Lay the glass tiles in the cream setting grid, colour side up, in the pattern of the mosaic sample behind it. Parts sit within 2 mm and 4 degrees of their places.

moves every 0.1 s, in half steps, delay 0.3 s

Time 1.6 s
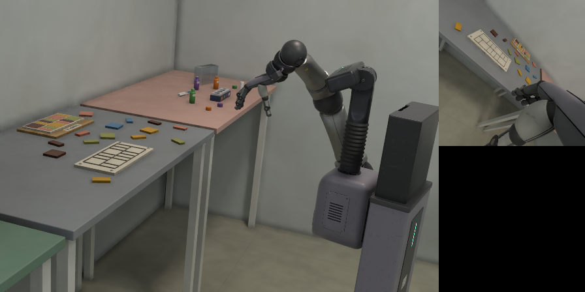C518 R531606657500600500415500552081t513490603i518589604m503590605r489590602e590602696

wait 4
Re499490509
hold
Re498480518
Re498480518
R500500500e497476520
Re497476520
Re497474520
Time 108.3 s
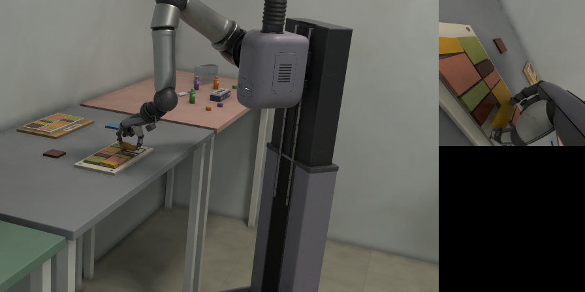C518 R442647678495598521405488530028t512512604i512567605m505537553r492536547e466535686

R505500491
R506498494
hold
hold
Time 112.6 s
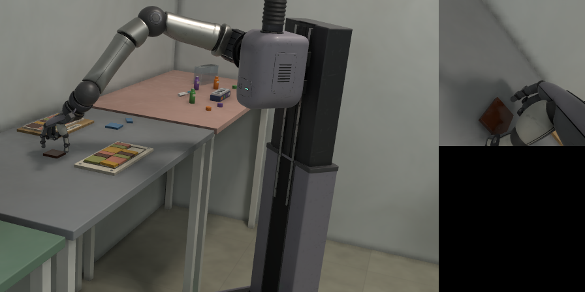C518 R388650667500600500405500532042t513502604i513576605m505537562r492534555e452555698

R503504499t500504500i500495500
Rt500504500i500495500
Rt500504500i500495500
Rt500500501i500499500
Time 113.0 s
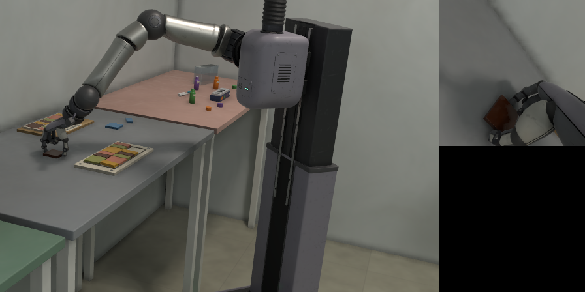C518 R389653667500600500405500532033t513508604i513570605m505537562r492534555e452557697

Rt500505500i500495500
Rt501510499i501490499m500500497r500500498
Rt501514498i501487498
Rr500500497
R503496499t501514498i502486498m500500497
R506478501r500500498
R514458504502500501500i501486498m500500497r500500498
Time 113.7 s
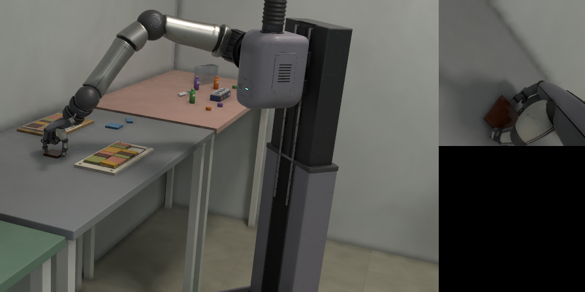C518 R389653667500600500405500532028t513511604i513567605m505537559r492534553e452558697

R533444511503500502500
R561446519505500503500m500500498r500500498
R588458528507500504500
R610472535508500502500m500500498r500501498
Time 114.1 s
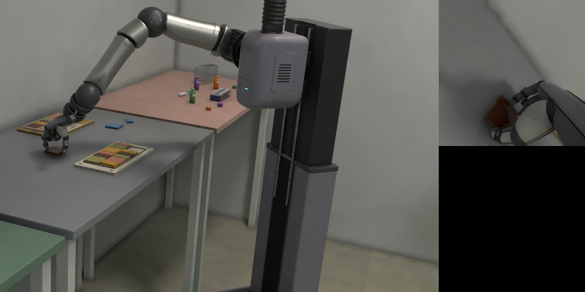C518 R389650667500600500405500532028t513511604i513567605m505537556r492534551e452556698

R622484542510500504500
R628492544508500502500
R630496545508500502500t500513498m500501499r500501499
R631498543508500502500
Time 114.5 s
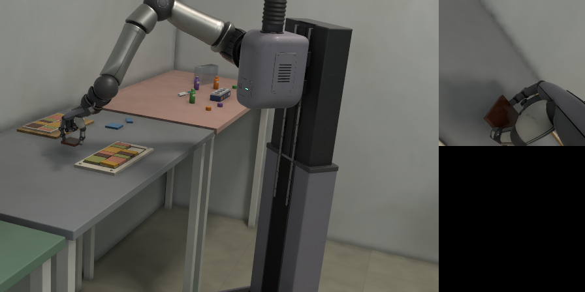C518 R403644672498600504405497532028t513511604i512567605m505537554r492535549e456543699

R631498543508500502500
R626500543507500504500
R617500539507500504500
R601502534507500504500
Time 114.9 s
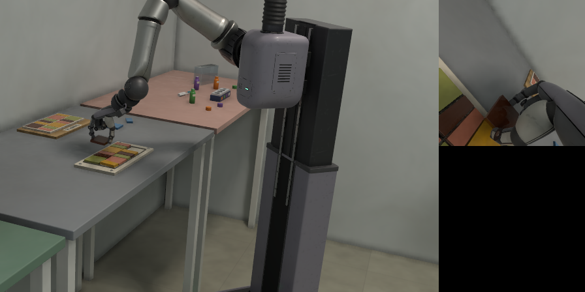C518 R423643679496600508405493531029t512511604i512567605m505538553r492536547e461535699

R574504524508500502500
R549504516508500502500
R525504506
hold
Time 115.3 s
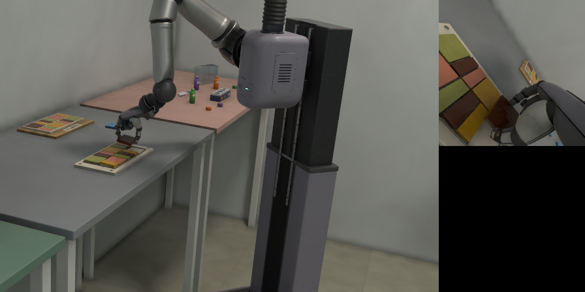C518 R441643685493599511405490531029t512511604i512567605m505538553r492536547e463532697

hold
hold
hold
hold
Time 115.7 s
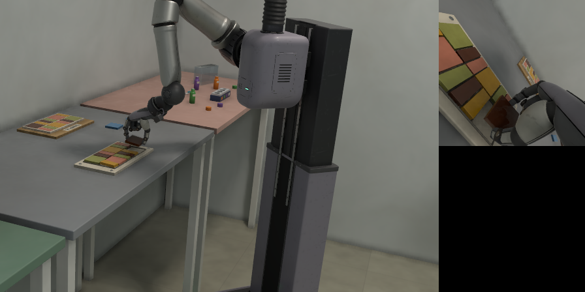C518 R446644687492599514406488531029t512511604i512567605m505538553r492536547e464533694

hold
R500500500
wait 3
R504512498
R505524496502500501500
R503530495
R503526495
R504516493
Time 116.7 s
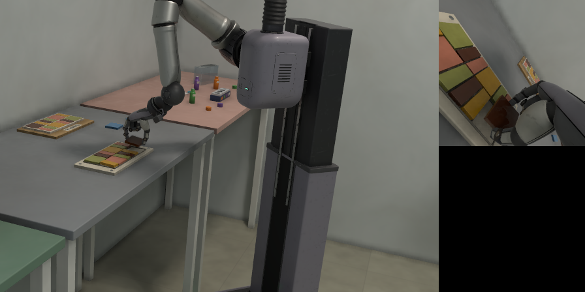C518 R445645687492599514406488531029t512511604i512567605m505538553r492536547e463533694

R507506493
hold
hold
hold
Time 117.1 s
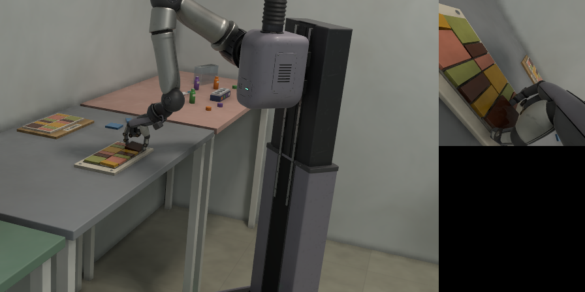C518 R446649686492599515406488531029t512511604i512567605m505538553r492536547e462538691

R505498496t500506500i501492500
R506498494499500497500t500499500i500499500
Rt500498500i500501500
R505500496t500497500i500502500
Rt500496500i500502500
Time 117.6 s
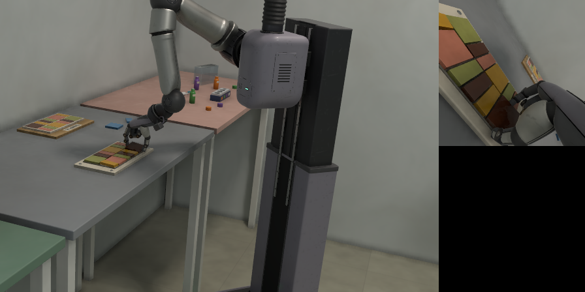C518 R446649686492599515406488531029t512512604i512568606m505538553r492536547e462538690

R503496499498500499500t501492500i501506500m500499502r500499502
R500480500497500498500t501491500i501509500m500499505r500499504
R498460503493500496500i501507500m500499506r500499505
R494430510487500494500i500502500m500499506r500499505
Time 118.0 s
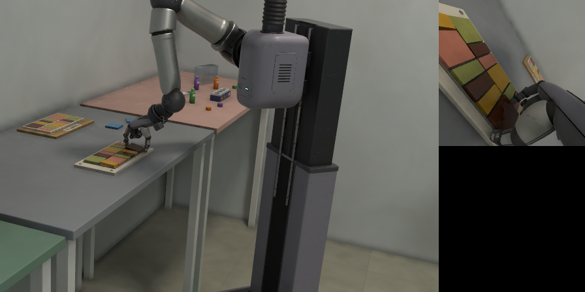C518 R447650685493599515406489531034t511508604i511572605m505538553r492536547e462538690

R490408517484500492500i500499500m500500504r500499504
R486392522482500491500m500500503
R487392525484500492500
R489406521487500494500r500500501
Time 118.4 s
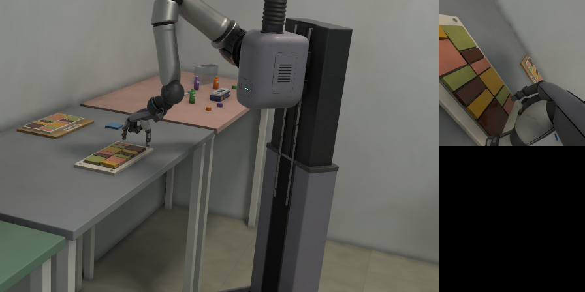C518 R446643686495599510405492531045t512500604i512579606m505536560r492534553e463532695

R492426516490500496500
R495454509
hold
hold
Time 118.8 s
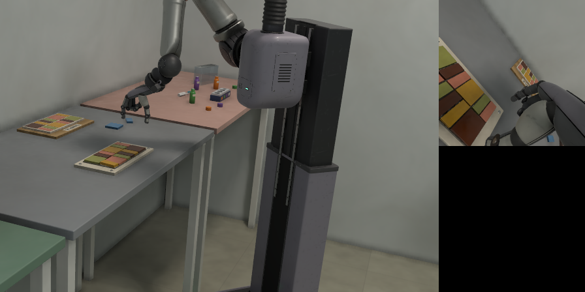C518 R444627690499600501405499532045t512500604i512578606m505536562r492534555e474517712

hold
R501498498
hold
R499502490t500509500i500493500
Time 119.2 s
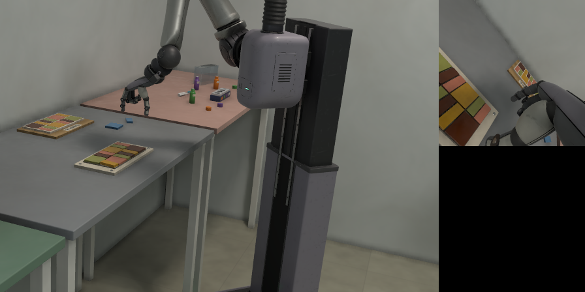C518 R443622690500600500405500532045t512500604i512578606m505536562r492534556e479513717

R497512475t500513500i500489500
R490524452t500512500i500490500
R485540430t500510500i500490500
R480550410t500509500i500490500
R478558398t500501500i500497499
R479560389t501506499i501492498m500500498r500500498
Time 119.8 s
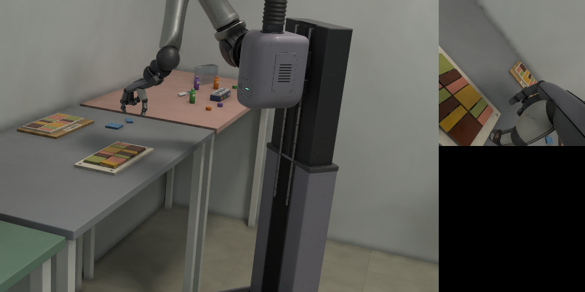C518 R442624687500600500405500532029t512511604i512569606m505536562r492534556e477514714

R479560386t500503500i500497500m500500501r499500500
R480558391t500503500i500496500m499500500
R481558401i500501501m500500501r500500501
R487554422t500503500i500497500
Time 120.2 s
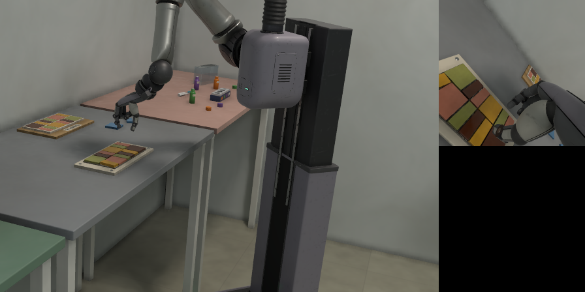C518 R439633673500600500405500532019t513517604i513560605m505536562r492534555e470523700

R491546445t500500501i500501500
R496532469t500499500
R499518486t500499500
hold
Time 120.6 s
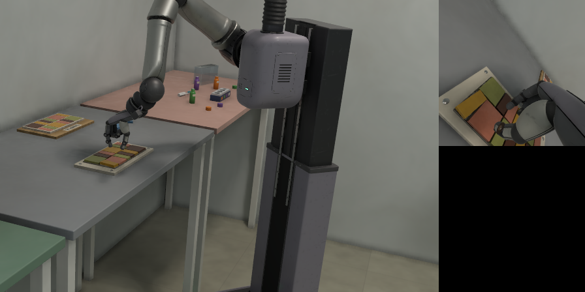C518 R435642656500600500405500532014t513520604i513558605m505536562r491534555e466534687

hold
hold
R500506500500498500500
R500512500
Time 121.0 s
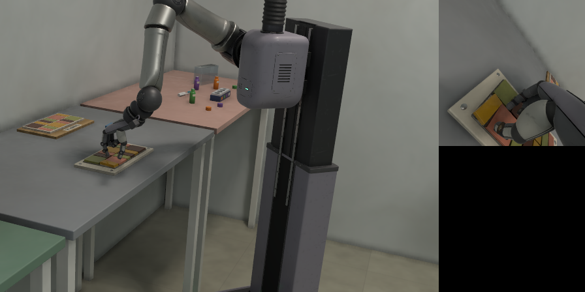C518 R435646652500600500405500532015t513520605i513559605m505536562r492534555e465539684

R500514500
R499512497
R499506494
R500502493
R498500492
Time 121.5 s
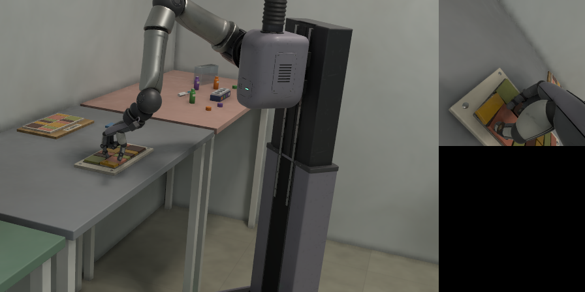C518 R434648653500600500405500531015t513520605i513559605m505536562r492534555e464540683

R498500492
hold
hold
R499494497
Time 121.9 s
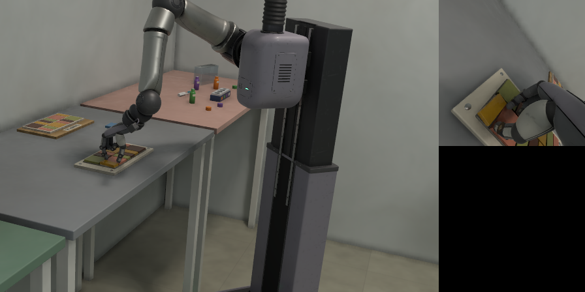C518 R434649652500600500405500531015t512520604i513559605m505536562r492534555e464541683

R500488493
R492486474
R488488455
R486496447
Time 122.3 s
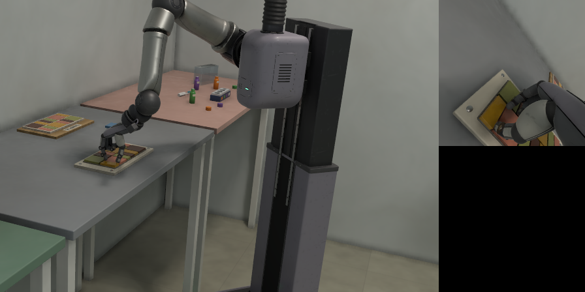C518 R434649651500600500405500531015t512520604i513559605m505536562r492534555e464541683

R488502448
R491506461t508500501
R495510474t513499502
Rt517499502
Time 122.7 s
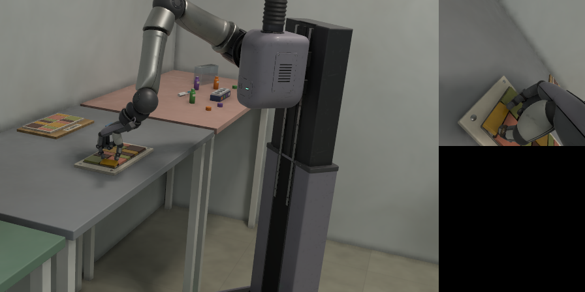C518 R432647647500600500405500531014t503521603i513559605m505536562r492534555e465542681

Rt520500503
Rt522500503
Rt523499503
Rt522499501
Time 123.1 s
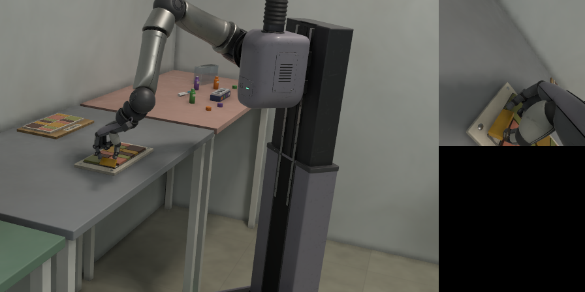C518 R431645643500600501405500531014t497521602i513559605m505536562r492534555e465543681

Rt513497500
Rt496499500
Rt491499500
Rt490500500
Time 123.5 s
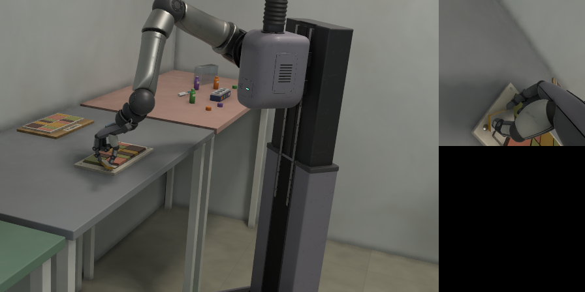C518 R431647642501600500405501531014t520521604i513559605m505536562r492534555e464544680

Rt494500500
R500498500t497492500i500507500
R500492500t498485500i500515500
R500490500502506501500
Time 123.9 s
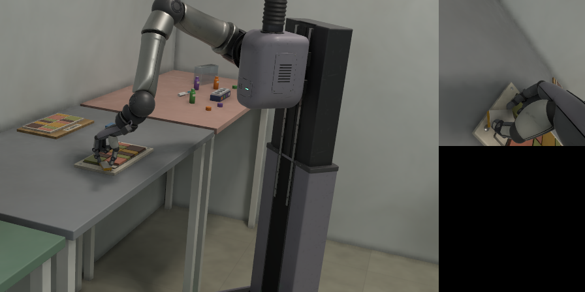C518 R431648642500600500405500531015t516520604i513559605m505536562r492534555e465544679

R500490500503520502500
R500494500506534501500
R502498501506544501500
R502500501508548502500
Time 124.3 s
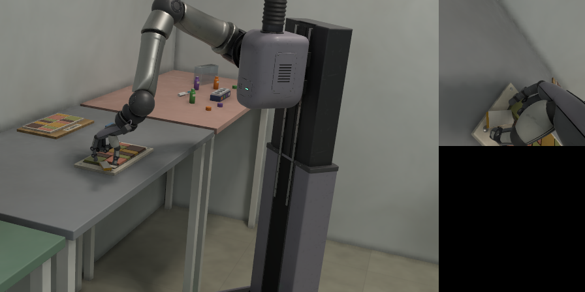C518 R431647642500600500405500532033t513509604i513571605m505536562r492534555e465544680

R503500499508550502500
R503500499509550501500
R501498498509550501500
R502498501509548501500
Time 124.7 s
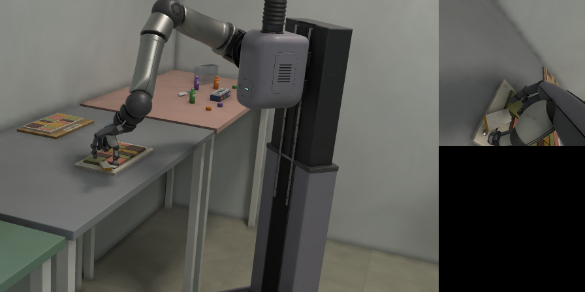C518 R430646642499600503414498550037t513505604i513574605m505536562r492534555e465547677

R500498500508548502500
R500498500508548502500
R501500498508548502500
R503500499506544501500
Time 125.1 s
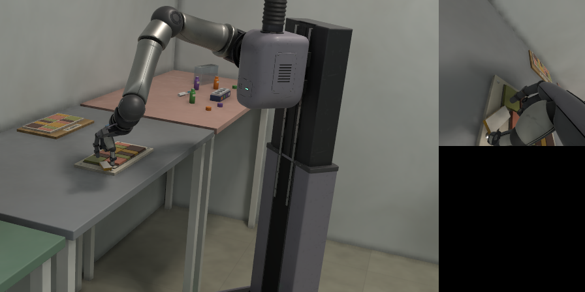C518 R430646642501600508431494572037t513505604i513574605m505536562r492534555e465553674

R503500499504530500500
hold
hold
hold
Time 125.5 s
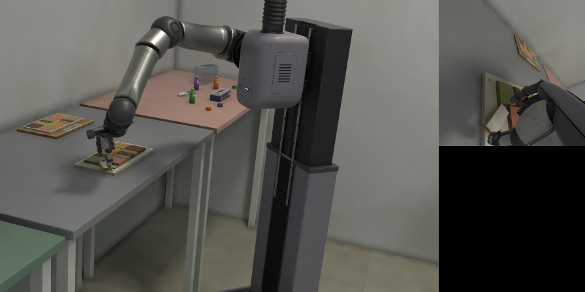C518 R430646642502599512452490587037t513505604i513574605m505536562r492534555e465560671

hold
R502498501
R502500501t500501500i500498500
R503506502499496502500
R506516501499490502500
R506520501
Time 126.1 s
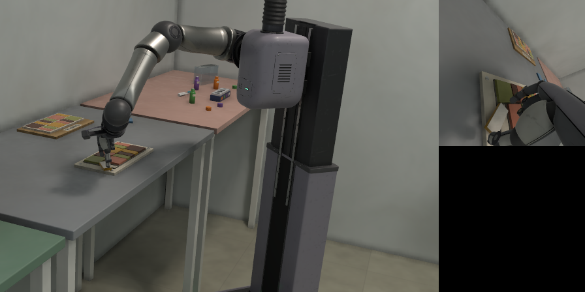C518 R430646642503599513458489590037t513505604i513574605m505536562r492534555e465562671

R504520500
R503514502
R502510501
R502504501
